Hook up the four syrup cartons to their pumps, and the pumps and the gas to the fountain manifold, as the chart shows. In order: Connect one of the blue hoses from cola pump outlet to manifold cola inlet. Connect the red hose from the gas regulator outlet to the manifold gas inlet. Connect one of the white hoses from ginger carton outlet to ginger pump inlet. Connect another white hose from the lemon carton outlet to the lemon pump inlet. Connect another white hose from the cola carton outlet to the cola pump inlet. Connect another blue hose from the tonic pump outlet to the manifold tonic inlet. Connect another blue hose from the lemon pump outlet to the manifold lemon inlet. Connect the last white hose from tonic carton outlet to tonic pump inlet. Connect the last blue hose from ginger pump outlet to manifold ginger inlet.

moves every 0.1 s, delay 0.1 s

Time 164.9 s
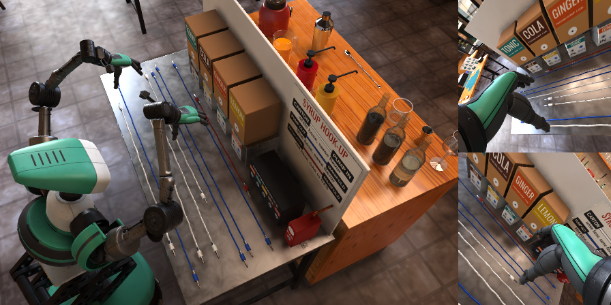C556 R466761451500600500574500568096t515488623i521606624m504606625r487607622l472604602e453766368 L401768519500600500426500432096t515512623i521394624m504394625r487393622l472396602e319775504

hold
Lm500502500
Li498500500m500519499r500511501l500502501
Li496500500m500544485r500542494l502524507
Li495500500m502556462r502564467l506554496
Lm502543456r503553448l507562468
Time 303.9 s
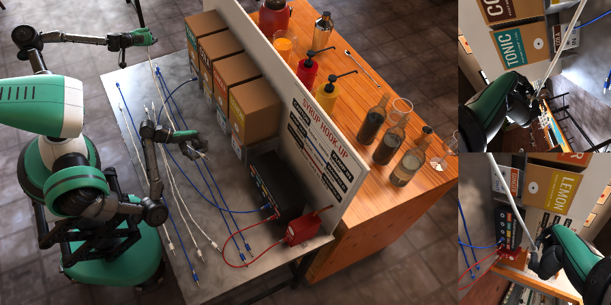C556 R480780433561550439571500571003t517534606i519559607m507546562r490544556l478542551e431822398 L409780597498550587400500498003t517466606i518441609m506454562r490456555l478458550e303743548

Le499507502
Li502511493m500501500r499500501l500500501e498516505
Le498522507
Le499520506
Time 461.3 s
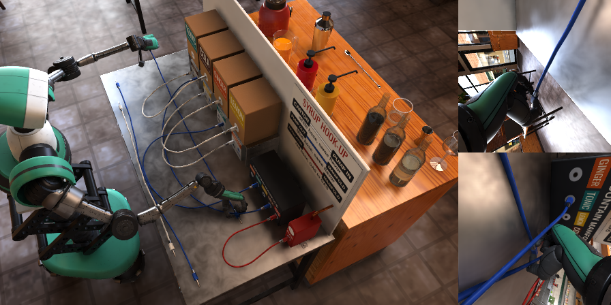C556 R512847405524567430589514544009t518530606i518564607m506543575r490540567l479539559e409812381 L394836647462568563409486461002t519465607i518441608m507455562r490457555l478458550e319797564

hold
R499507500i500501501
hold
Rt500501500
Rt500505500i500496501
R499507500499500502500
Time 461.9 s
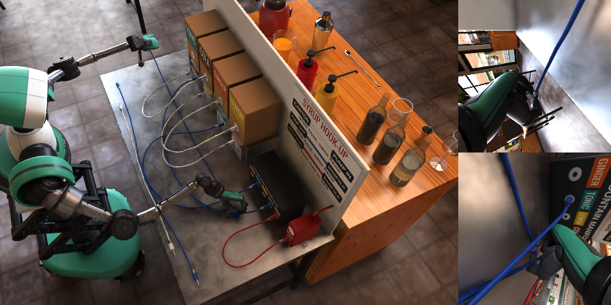C556 R512847405525568431589513544009t518530606i518564607m506543575r490540567l479539559e409812381 L394836647462568563409486461002t519465607i518441608m507455562r490457555l478458550e319797564

hold
Rt500502500i501495500
Rt500498500
Rt500497500i500497500
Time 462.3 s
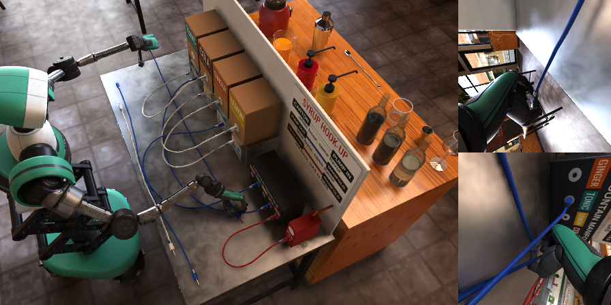C556 R513847405525567430589513544004t518534607i518562608m506543575r490540567l479539559e409812381 L394836647462568563409486461002t519465607i518441608m507455562r490457555l478458550e319797564

Rt501507496i502491496m500500498r500500498l500500499
Rt502517491i503484491m500500497r500500497l500500497
Rt503523486i505480486m500500497
Ri504480487m500500497r500500497
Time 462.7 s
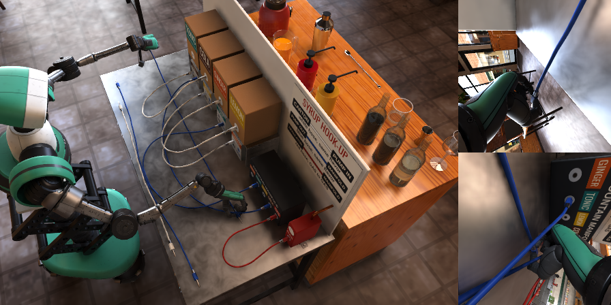C556 R513847405525567430589513544003t518533606i519560607m506543573r490540565l479539558e409812381 L394836647462568563409486461002t519465607i518441608m507455562r490457555l478458550e319797564

Rm500500497r500500497l501501498
Rm500500497l501501498
Rm500500497r500500497l501501498 Lt499489494i502510495
Rt502521486m500500497r500500497l500500498
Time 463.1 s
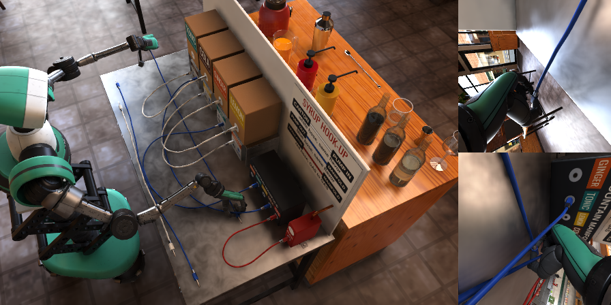C556 R512847405525567430589513544001t518535606i518559607m506543569r490540561l479540555e409812381 L394836647462568563409486461002t519465607i518441608m507455562r490457555l478458550e319797564

hold
Rt502522486i504480488m500500497r500501497l500500498
hold
R499499499 L501493499
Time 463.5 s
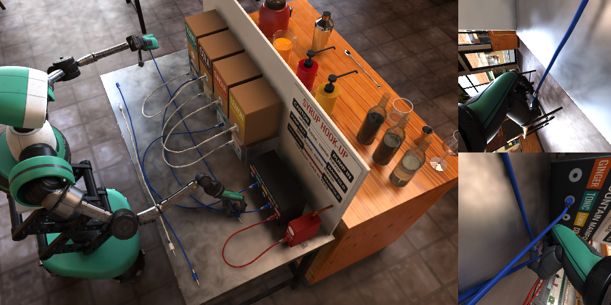C556 R512847405525568430589513544001t518535606i518559607m506543566r490540559l479540553e409812381 L394836647462568563409486461002t517465607i518441608m507455562r490457555l478458550e319797564

R498489500t502522485i504479487m500501498r499501499l500501499 L502482497
R494478501499499500500 L498474494501501500500
R488470500499498498500t502518488i503483489m500501498r500501499l500501499 L492470491502503499500
R478466497499496497500t501514492i502486492m500501498r500501498l500501498 L483467486503505499500t502488493i503512493
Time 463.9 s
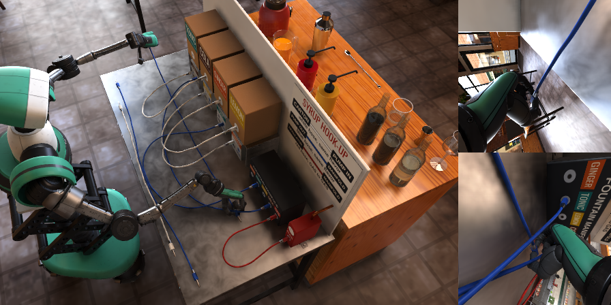C556 R511843405525567430588514545001t518535607i519559608m506544563r490541557l479541552e409811380 L394830646463567564409487461002t517465607i518441608m507455562r490457555l478458550e317795565

R470463495499495496500t501513493i502487493 L477463481505508498500t502486492i503514492
R466461493498494496500t501515491i502485491m500501500r500501499l500500499 L474461478506510498500t502484490i502516490
R465460492498493496500t502517489i502483489r500501500 L473459478506510498500t502481488i501517488
R466459492498493496500t502519488i501481488m500500501l500500501 L474457480506510498500t503479487i502519487
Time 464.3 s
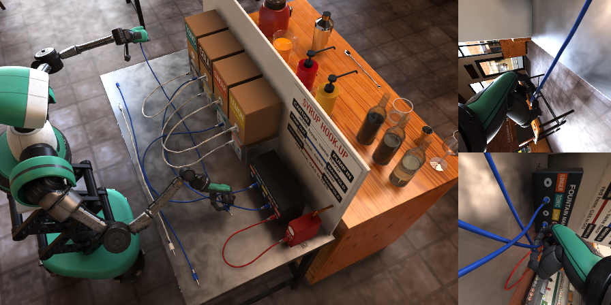C556 R502829404533565431586510550002t518535607i521558608m506545562r490542555l478542550e404811367 L387816640471564571405491469002t517465606i521441608m507455562r490457555l478458550e297787568

R468457492498493496500t503522486i503479486 L475455483506510498500t503478486i502520486
R470454492498493495500t503523484i505478484e491479470 L476454484506511498500e461438485
R471453492498494495500 L476453485506511498500e465442478
R471451492498493495500 L477458488505509498500t503478485i505520485
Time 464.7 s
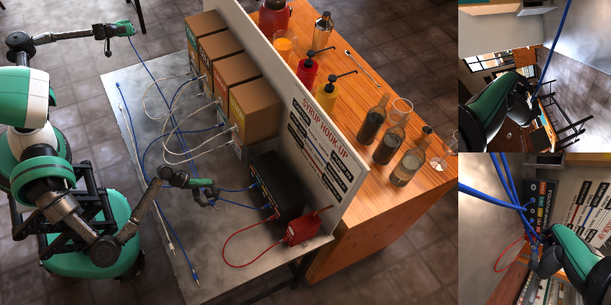C556 R487809400546559434580506560002t518535607i519559609m507545563r490543555l478542551e399804353 L376795631486555582401497486002t518465607i518441608m507455562r490457555l478458550e278762565

R470448492498493494500 L480466491503507498500
R468445492499493493500 L485478495502504498500
R467443493499492493500 L490490499501502499500
R472452498500493494500 Lt502480487i504518488
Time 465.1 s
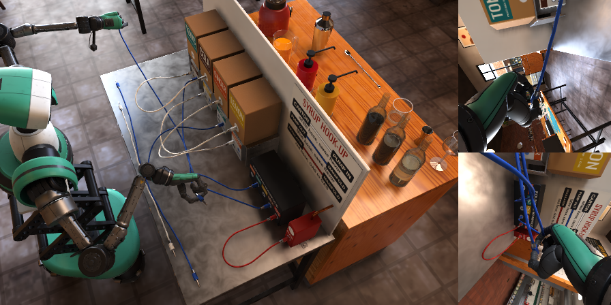C556 R478792396555553435574505567001t518537606i519561609m506545563r490543556l478542551e395794343 L371780627496550587400499496002t519465607i518441608m507455562r490457555l478458550e268747556

R488483500 Lt501482489i504516490
R502499499501499500500 Lt501484490i503514491m500499500
Rt502520487i504478486 Lt500489494i502510494m500499499
Rt502515490i504482489m500500499r499501499l500500499
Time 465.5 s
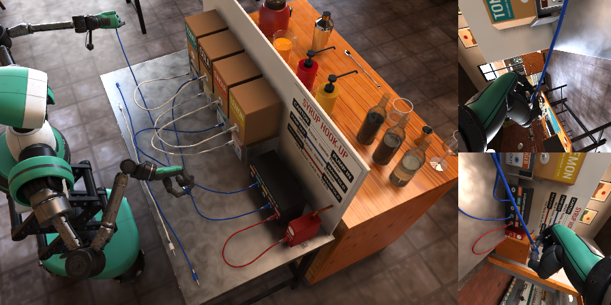C556 R470780396562550439570501571001t518536606i518560609m506545563r490543556l478542551e392789339 L368780627497550587400500497002t519465607i518441608m507455562r490457555l478458550e267747556

Rt501511493i503486492 Lm500501500
Rt501511494i502487493 Lm500500501
Rl501500500
R500500499m500500501r500500501l501500501 L499500501
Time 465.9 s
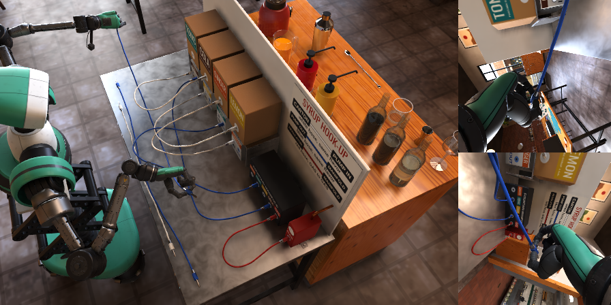C556 R470780395562550439570501571001t518536606i522559609m507545562r489544555l477542550e392789339 L368780627497550587400500496003t519465607i518441608m507455562r490457555l478458550e268747556

hold
hold
R499499500 L499499500
L499499500
